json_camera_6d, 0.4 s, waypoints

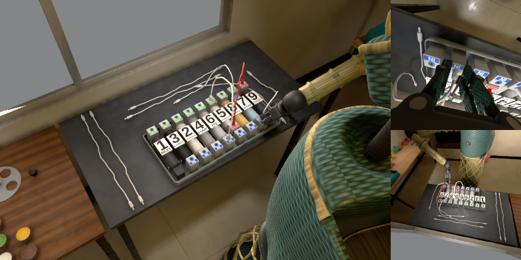R 331 -57 1479, -25 23 94, -83 45 -33, 27. Base. Camera 1295, 2 -58 -82
{"arm": {"position": [0.331, -0.057, 1.479], "rotation": [0.499, 0.863, -0.080, -0.830, 0.450, -0.329], "gripper": 0.027}, "base": [0.000, 0.000, 0.000]}

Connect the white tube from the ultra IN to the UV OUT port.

{"arm": {"position": [0.374, -0.073, 1.448], "rotation": [0.389, 0.899, -0.202, -0.907, 0.336, -0.254], "gripper": 0.030}, "base": [0.000, 0.000, 0.000]}
